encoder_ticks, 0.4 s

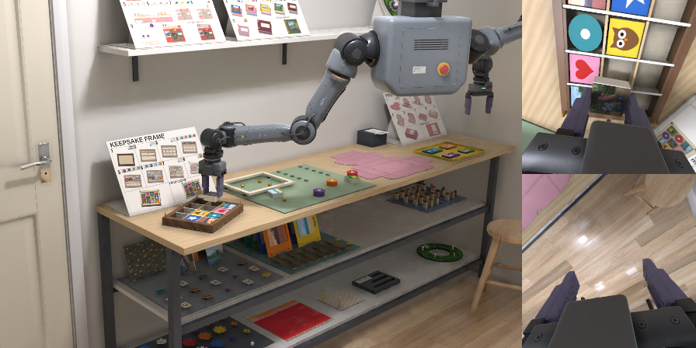R joints -36 106 15 102 -66 9 111, 389 -532 304, 0 0 -100, 0 -100 0, 94. L joints 9 21 66 67 49 -90 21, 175 725 91, 0 -1 -100, 68 74 0, 49. Torso joints 669. Base. Camera -2294 1259 908, 92 -27 -28, -28 -96 1
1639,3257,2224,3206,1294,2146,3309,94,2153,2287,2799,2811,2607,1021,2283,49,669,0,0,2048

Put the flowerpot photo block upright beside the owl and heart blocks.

1638,3258,2224,3206,1294,2146,3310,94,2188,2327,2842,2724,2579,1079,2302,39,669,0,0,2048
